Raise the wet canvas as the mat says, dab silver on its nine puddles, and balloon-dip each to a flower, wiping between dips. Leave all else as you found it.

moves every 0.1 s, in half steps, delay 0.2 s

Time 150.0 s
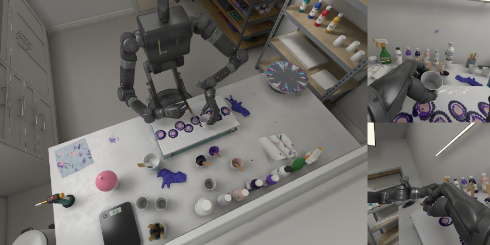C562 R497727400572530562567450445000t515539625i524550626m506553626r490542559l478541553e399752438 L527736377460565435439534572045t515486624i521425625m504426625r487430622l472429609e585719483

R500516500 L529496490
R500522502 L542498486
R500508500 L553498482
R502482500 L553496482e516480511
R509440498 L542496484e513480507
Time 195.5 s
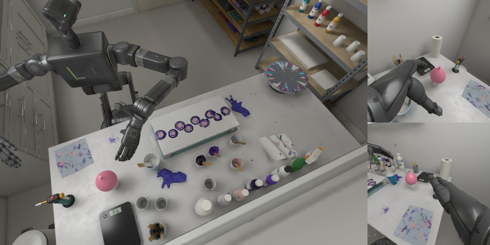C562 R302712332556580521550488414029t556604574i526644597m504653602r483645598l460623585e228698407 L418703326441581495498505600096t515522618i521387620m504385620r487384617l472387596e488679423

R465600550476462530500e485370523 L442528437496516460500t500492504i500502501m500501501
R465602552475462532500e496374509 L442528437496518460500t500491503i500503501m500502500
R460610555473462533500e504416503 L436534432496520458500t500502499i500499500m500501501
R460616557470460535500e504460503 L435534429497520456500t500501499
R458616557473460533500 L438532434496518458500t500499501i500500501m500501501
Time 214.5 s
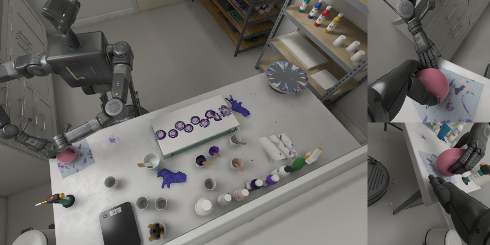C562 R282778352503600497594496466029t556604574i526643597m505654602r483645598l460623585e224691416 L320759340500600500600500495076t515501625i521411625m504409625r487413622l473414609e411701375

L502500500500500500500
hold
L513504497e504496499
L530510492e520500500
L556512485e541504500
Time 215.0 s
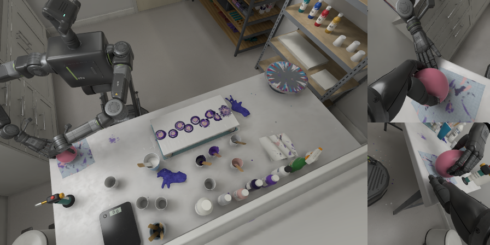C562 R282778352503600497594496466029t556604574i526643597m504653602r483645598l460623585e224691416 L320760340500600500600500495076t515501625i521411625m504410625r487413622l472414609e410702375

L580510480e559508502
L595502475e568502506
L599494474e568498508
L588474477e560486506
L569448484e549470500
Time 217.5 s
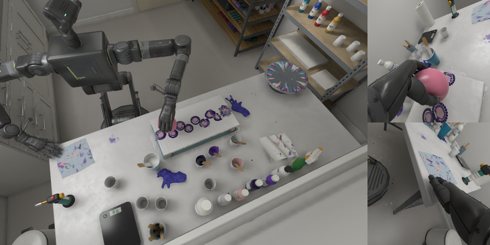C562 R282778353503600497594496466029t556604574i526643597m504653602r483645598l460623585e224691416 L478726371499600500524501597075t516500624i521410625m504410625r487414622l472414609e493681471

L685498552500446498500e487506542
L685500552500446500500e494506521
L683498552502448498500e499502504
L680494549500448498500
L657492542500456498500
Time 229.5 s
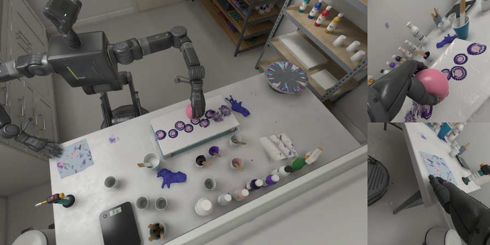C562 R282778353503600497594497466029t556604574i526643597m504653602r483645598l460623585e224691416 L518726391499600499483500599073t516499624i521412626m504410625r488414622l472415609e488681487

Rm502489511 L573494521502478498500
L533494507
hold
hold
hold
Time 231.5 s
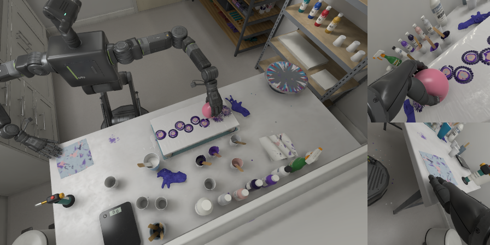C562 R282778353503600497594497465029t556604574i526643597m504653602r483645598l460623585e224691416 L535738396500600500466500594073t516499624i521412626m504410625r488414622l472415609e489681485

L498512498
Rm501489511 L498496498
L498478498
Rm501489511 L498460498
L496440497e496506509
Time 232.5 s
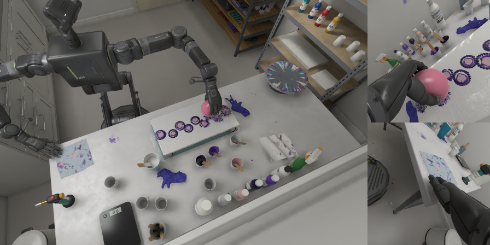C562 R282778353503600497594497465029t556604574i526643597m504653602r483645598l460623585e224691416 L531729395500600500470500595073t516499624i521412626m504411625r488414622l472415609e489681486

L355502460500536500500
Rm501489510 L351502459500538500500e504506491
L352500457500538500500
L350500457500538500500
Rm501490510 L349500459502538502500
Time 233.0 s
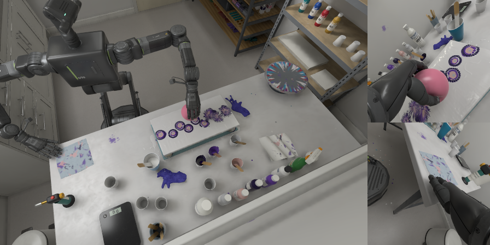C562 R282778353503600497594497466029t556604574i526643597m504653602r483645598l460623585e224692416 L496728386501600499500501600073t516499624i521412626m504411625r488414622l472415609e488681487

L351500459502538502500
L353500460500538502500
L353500460500536500500
L351498459500536500500
L353500460500536500500
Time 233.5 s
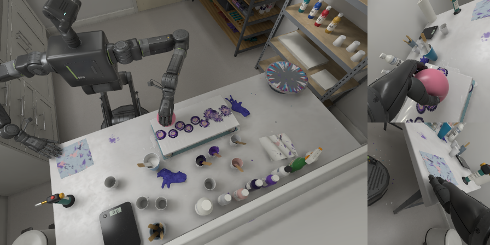C562 R282778353502600497594497466029t556604574i526643597m504654601r483645598l460623585e224692416 L461728377500600500530500595073t516499624i521412626m504411625r488414622l472415609e493680473

L353500460500538502500
Rm501489511 L353500460500538502500
L355500460500536502500e487504356
L355500460500536500500e477500352
Rm501489512 L355500460500536500500e460498347
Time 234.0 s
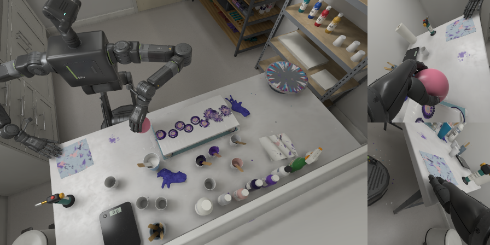C562 R282778353502600497594497466029t556604574i526643597m504654601r483645598l460623585e224691416 L425728368500600500558500582073t516499624i521412626m504411625r488414622l472415609e494682443

L353500460500538500500e446502348
L351500459500538502500e430502353
L353500461500536502500e416502362
L353500461500536502500e404502370
L353498461500538500500e394504380
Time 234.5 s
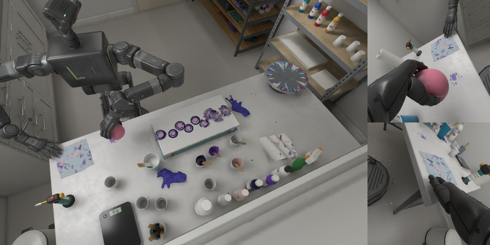C562 R282778352503600497594496466029t556604574i526643597m505654602r483645598l460623585e224691416 L394728360500600500578500563073t516499624i521412626m504411625r488414622l472415609e484682414

L355500460500538500500e385506393
Rm500489510 L353498461500536502500e375506405
L355500462498536502500e370508418
Rm499488510 L357504462498536502500e365512431
L366520464498536502500e364524445
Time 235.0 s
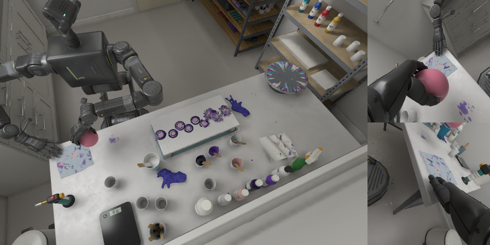C562 R282778352503600497594496466029t556604574i526643597m505654602r483645598l460623585e224691416 L359728350501600501593499537073t516499624i521412626m504411625r488414622l472415609e458682386

L374542466500538502500e363536460
Rm499489512 L390572471500538502500
Rm499488512 L405588474500534502500
L430582482498526502500
Rm499488512 L452562486498520502500
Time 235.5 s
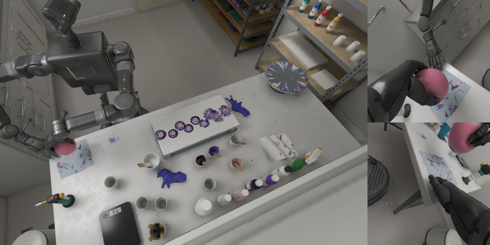C562 R282779352503600497594496466029t556604574i526643597m505654601r483645598l460623585e224691416 L328738343500600501600500506073t516499624i521412626m504411625r488414622l472415609e425689374

L479532492
hold
Rm499488512 L502500498
hold
Rm499488512
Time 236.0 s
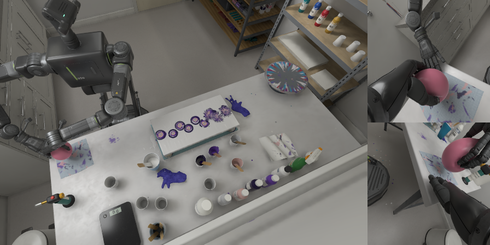C562 R282778352503600497594496466029t556604574i526643597m504654602r483645598l460623585e224691416 L319749340500600500600500495073t516499624i521412626m504411625r488414622l472415609e411698374

Rm499488512
L502498500
L505498503
hold
hold
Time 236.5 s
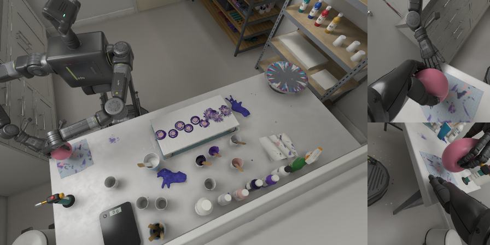C562 R282778352503600497594496466029t556604574i526643597m504653602r483645598l460623585e224691416 L319749340500600500600500495073t516499624i521412626m504411625r488414622l472415609e411698374

hold
L500512498
L500528498
L501550496
L503560495
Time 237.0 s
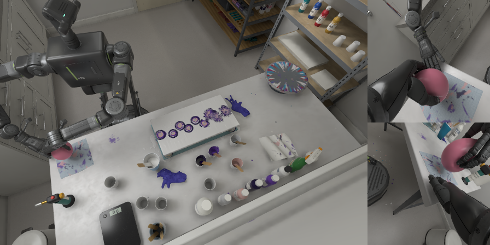C562 R282778352503600497594496466029t556604574i526643597m504653602r483645598l460623585e224691416 L320751340500600500600500495073t516499624i521412626m504411625r488414622l472415609e411699375

L518554491
L537538489e518516504
L565518483e543504501
L586508479
L597500475
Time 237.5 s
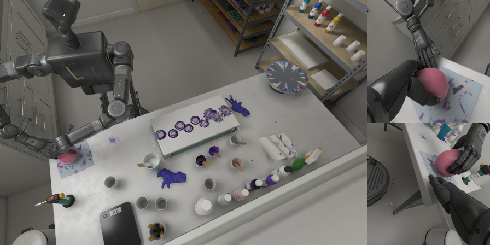C562 R282778352503600497594496466029t556604574i526643597m504653602r483645598l460623585e224691416 L325761338499600500600501495073t516499624i521412626m504410625r488414622l472415609e414705376

L593496476
L567480483
L530466494
L472464507
Rm500488511 L427472520e444478484
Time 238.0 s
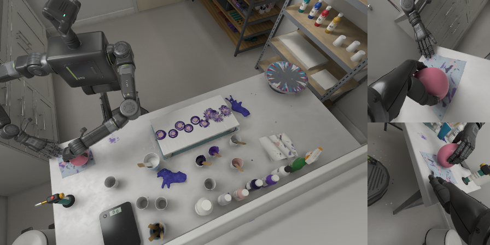C562 R282778352503600497594496466029t556604574i526643597m504653602r483645598l460623585e224691416 L341759334499600500600501495073t516499624i521411625m504410625r488414622l472415609e426705377

L396490528e421484488
L398504528
L426524522500500500500
L465534511
L511532498
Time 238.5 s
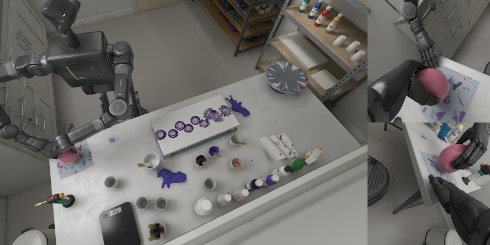C562 R282779352503600497594496466029t556604574i526643597m505654601r483645598l460623585e224691416 L322757339500600500600500495073t516499624i521412626m504410625r488414622l472415609e412702375

Rm499487513 L547520489
L578512479
L595504475
L597494475e569494504
L593480476e565484503
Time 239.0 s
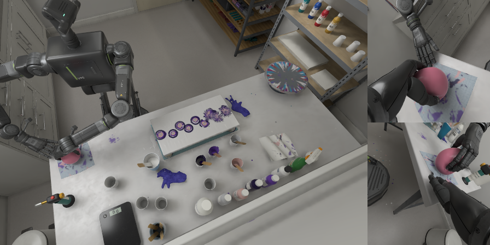C562 R282778352503600497594496466029t556604574i526643597m504654601r483645598l460623585e224691416 L331761337499600500600501495073t516499624i521411625m504410625r488414622l472415609e419706377

Rm500487513 L575452481e553470499
L562424488500498498500e551460500
L567404504500488498500e572448507
L592400517500476500500e604444521
L632414531500460500500e645448550
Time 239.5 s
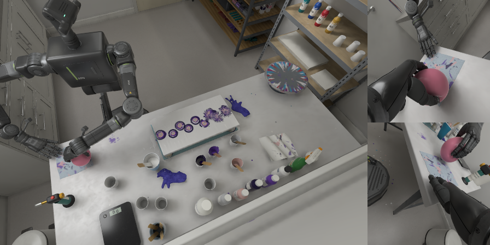C562 R282778352503600497594496466029t556604574i526643597m505653602r483645598l460623585e224691416 L347751333500600500600500496073t516499624i521412626m504410625r488414622l472415609e431701377

L663434542502452500500e662456578
L684458550502446500500e664468605
L687476553502446500500e650476625
L689486553502444500500e636480644
Rm499488511 L690488551502446500500e613484654
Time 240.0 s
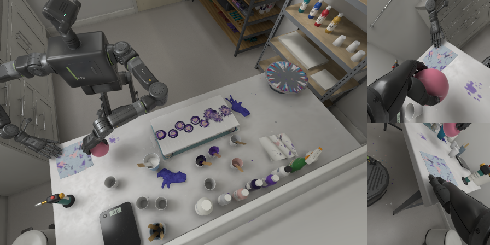C562 R282778352503600497594496466029t556604574i526643597m504653603r483645598l460623585e224691416 L386735343500600499594501535073t516499624i521412626m504410625r488414622l472415609e471689397

L690488551500446500500e595482665
L692488552502446498500e574482666
L692488552502444498500e554480666
L690486549502444498500
L690486549500446500500
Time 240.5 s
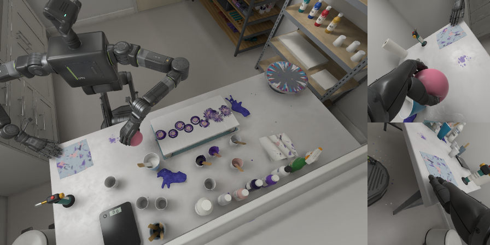C562 R282778352503600497594496466029t556604574i526643597m504653602r483645598l460623585e224691416 L427732354500600499572501570073t516499624i521412626m504410625r488414622l472415609e490686428

Rm500489511 L692488550500446498500
L690488549500446498500
L688488549502446498500
Rm501489511 L692488550502444500500
L690488549502444500500
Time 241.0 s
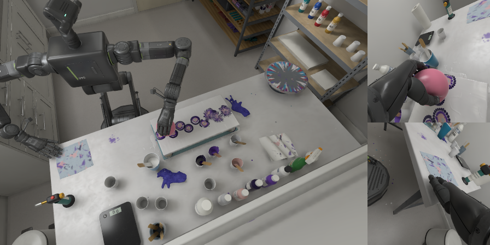C562 R282778353503600497594496466029t556604574i526643597m503653602r483645598l460623585e224691416 L472729366500600499534501594073t516499624i521412626m504410625r488414622l472415609e494682462

L686486549500446498500
L676484547500450498500
L640484535500460498500e500504508
L601488525500470498500
Rm502489510 L549492508500484498500
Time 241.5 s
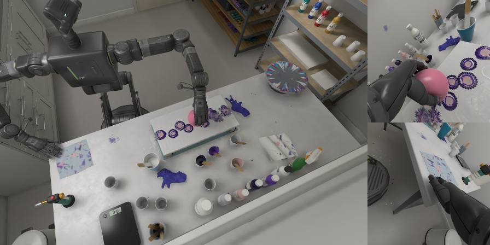C562 R282778353503600497594497466029t556604574i526643597m504653602r483645598l460623585e224691416 L516726378499600499491501600073t516499624i521412626m504410625r488414622l472415609e492679476

L518498502
hold
hold
hold
hold
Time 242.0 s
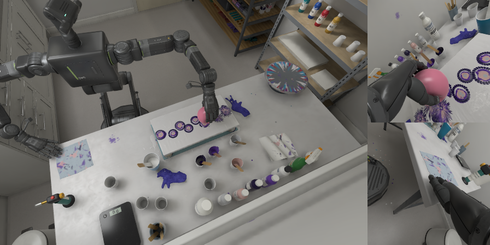C562 R282778352503600497594497466029t556604574i526643597m504653602r483645598l460623585e224691416 L526725381500600499481501598073t516499624i521412626m504410625r488414622l472415609e492680476

L497498495
L495498493
hold
L495498495
Rm502490511
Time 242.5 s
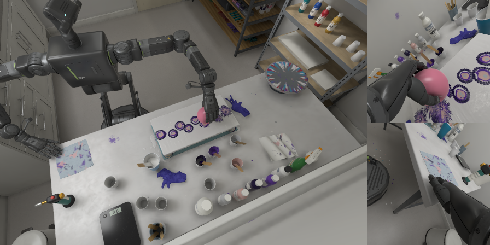C562 R282778353502600497594497465029t556604574i526643597m504653602r483645598l460623585e224691416 L526725381500600499481501598073t516499624i521412626m504410625r488414622l472415609e492680475

hold
hold
L498508498
L498522498
L498544498
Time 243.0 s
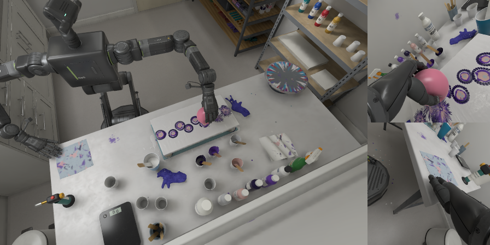C562 R282778353503600497594497465029t556604574i526643597m504654602r483645598l460623585e224691416 L526725380500600499481501598073t516499624i521412626m504410625r488414622l472415609e492680475

L498560498
L498568498
L498564498
L498550498
Rm501489510 L498536498
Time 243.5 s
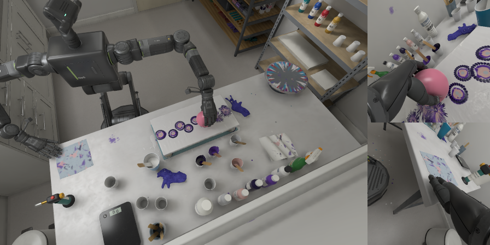C562 R282778353503600497594496465029t556604574i526643597m504653602r483645598l460623585e224691416 L525737381500600499481500598073t516499624i521412626m504410625r488414622l472415609e492680475

hold
L498502498
L500482498502500500500
L500464498
L498444498
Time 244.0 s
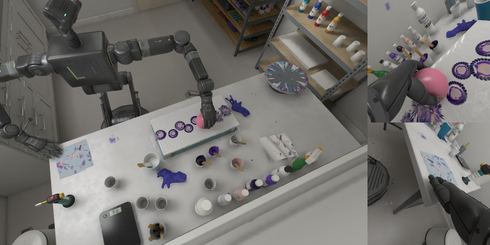C562 R282778352503600497594497465029t556604574i526643597m504653602r483645598l460623585e224691416 L525742380500600499481501598073t516499624i521412626m504410625r488414622l472415609e492680474

L493430496500502500500
L467432491500508500500
L436450485500516500500
Rm502490510 L399474477500524500500
L371492471500530500500
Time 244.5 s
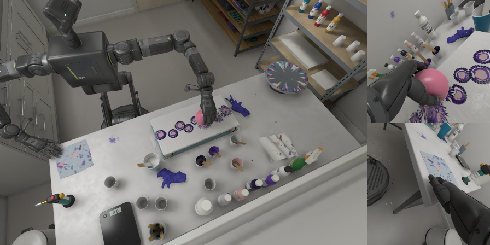C562 R282778353502600497594497465029t556604574i526643597m504653602r483645598l460623585e224691416 L522729380500600500484500599073t516499624i521412626m504410625r488414622l472415609e492680476

L353502468502534500500
L348504467502536500500
L347502469500538500500
L349500469500536502500
L352500467500536502500
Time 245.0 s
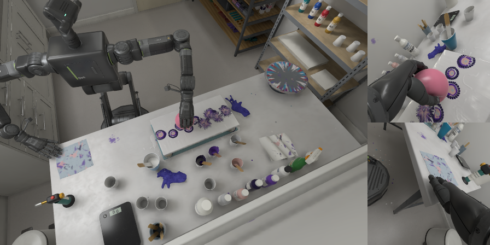C562 R282778352502600497594497465029t556604574i526643597m504653602r483645598l460623585e224691416 L487728373501600500513500599073t516499624i521412626m504410625r488414622l472415609e492679474

L350500467500536500500
L350500467500538500500
L347498469500538500500e509512408
L350500467502536502500e501506394
Rm501489511 L350498467500536500500e494506382
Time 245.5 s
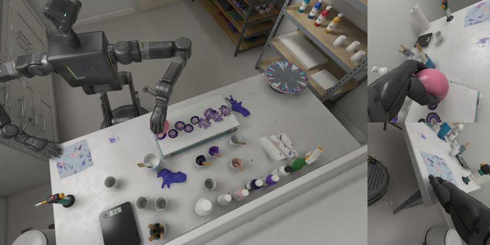C562 R282778352502600497594497465029t556604574i526643597m504654601r483645598l460623585e224691416 L455728367500600500539500592073t516499624i521412626m504410625r488414622l472415609e494682462

L349500469500536502500e485510376
L351500469500536502500e472512370
L349500469500536502500e459510363
L350500467500536500500e447508360
L351502469500536500500e434508364
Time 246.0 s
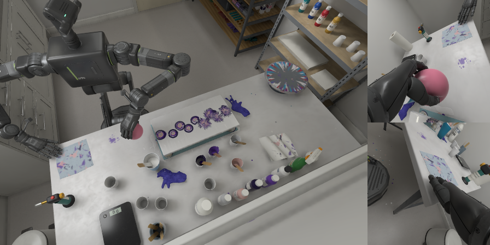C562 R282778352503600497594497466029t556604574i526643597m505653602r483645598l460623585e224691416 L415728359500600500567500574073t516499624i521412626m504410625r488414622l472415609e490684428

L349500469500536500500e421506367
Rm501489512 L349500469500536502500e409506375
L349498469500536502500e399504383
L351498469498536502500e387504393
Rm500488512 L353498470498536500500e381504406
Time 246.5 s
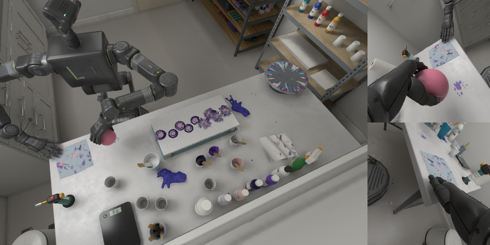C562 R282778352503600497594496466029t556604574i526643597m505654602r483645598l460623585e224691416 L379729351500600501586499551073t516499624i521412626m504410625r488414622l472415609e470686397

Rm500489511 L353500472500538502500e370506416
L355502472500536502500
Rm499488511 L359516473500536502500
Rm499488511 L369534473498536502500
L381562475500536502500
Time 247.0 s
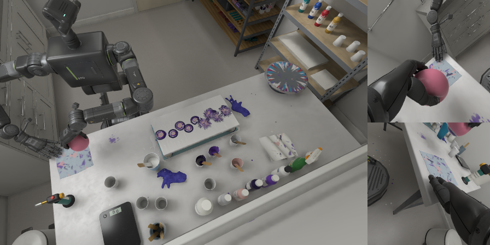C562 R282778352503600497594496466029t556604574i526643597m505654602r483645598l460623585e224691416 L344730345501600500597499523073t516499624i521412626m504410625r488414622l472415609e440687377

L396586479500536502500
L420586483498530502500
Rm499488512 L443570488498522502500e420534504
L471540492498512502500e454516503
L489516496
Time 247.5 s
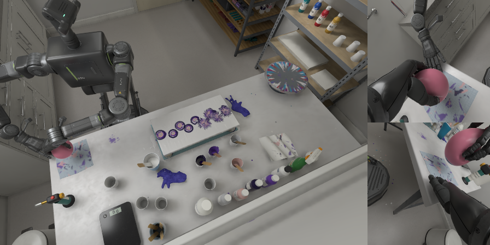C562 R282779352503600497594496466029t556604574i526643597m505654601r483645598l460623585e224691416 L322745340500600500600500498073t516499624i521412626m504410625r488414622l472415609e415697374

hold
hold
Rm499487512
hold
hold
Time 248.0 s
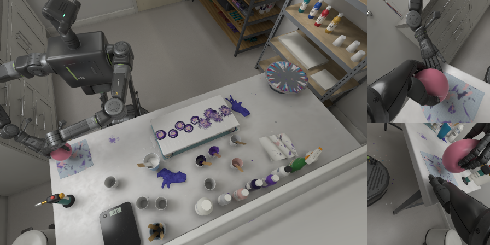C562 R282778352503600497594496466029t556604574i526643597m504654602r483645598l460623585e224691416 L319749340500600500600500495073t516499624i521412626m504410625r488414622l472415609e410699375

L505498503
hold
Rm500488513 L505498503
hold
Rm500487513
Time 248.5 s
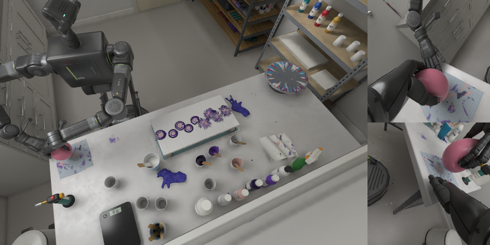C562 R282778352503600497594496466029t556604574i526643597m504653601r483645598l460623585e224691416 L319749340500600500600500495073t516499624i521412626m504410625r488414622l472415609e410699375

hold
L502500498
L502512498
Rm499487512 L501526496
L499546496
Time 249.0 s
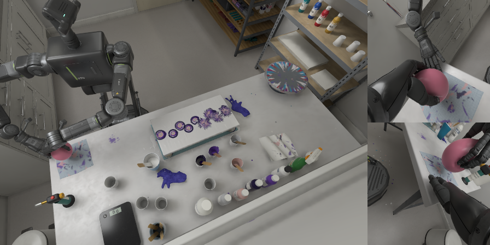C562 R282778352503600497594496466029t556604574i526643597m504653602r483645598l460623585e224691416 L319749340500600500600500495073t516499624i521412626m504410625r488414622l472415609e411699375

Rm499488511 L501558494
L514556493
L533540488
L561520482
L584510479e559502502
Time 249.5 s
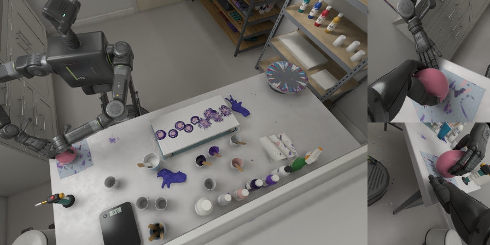C562 R282778352503600497594496466029t556604574i526643597m504654602r483645598l460623585e224691416 L320760339500600500600500495073t516499624i521412626m504410625r488414622l472415609e409705376

Rm500487512 L597502475
L595496475
L571482484
L537468491
Rm500487512 L480464506
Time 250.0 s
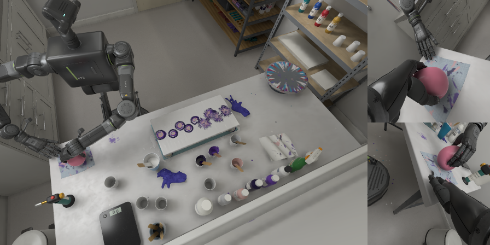C562 R282778352503600497594496466029t556604574i526643597m504653602r483645598l460623585e224691416 L340760333499600500600501495073t516499624i521411625m504410625r488414622l472415609e424706377

L431470518500500498500
Rm500488512 L398486530e425486489
L394500529e418492493
L422520523e435504499
L459534512
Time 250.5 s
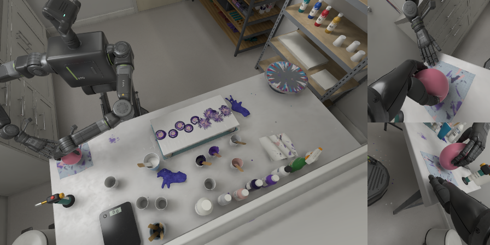C562 R282779352503600497594496466029t556604574i526643597m505654601r483645598l460623585e224691416 L326756337500600500600500495073t516499624i521412626m504410625r488414622l472415609e414703376

Rm500487514 L506534499
Rm500486514 L541524490
L573512480
L593506476
L599496474
